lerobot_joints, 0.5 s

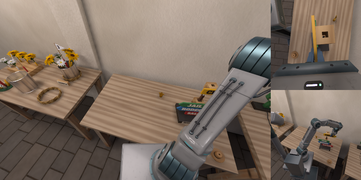R joints 40 29 -19 88 23 83 32, 394 -350 339, 5 38 -92, 99 -11 1, 8. Torso joints 555. Base. Camera 2 149 804, 67 0 -75, -1 -100 0
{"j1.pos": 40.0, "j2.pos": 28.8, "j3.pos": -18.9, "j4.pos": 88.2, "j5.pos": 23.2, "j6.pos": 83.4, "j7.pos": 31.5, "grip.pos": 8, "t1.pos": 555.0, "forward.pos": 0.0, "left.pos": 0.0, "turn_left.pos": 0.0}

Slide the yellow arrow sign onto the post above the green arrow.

{"j1.pos": 40.0, "j2.pos": 29.1, "j3.pos": -18.8, "j4.pos": 88.7, "j5.pos": 23.3, "j6.pos": 82.6, "j7.pos": 31.3, "grip.pos": 0, "t1.pos": 555.1, "forward.pos": 0.0, "left.pos": 0.0, "turn_left.pos": 0.0}
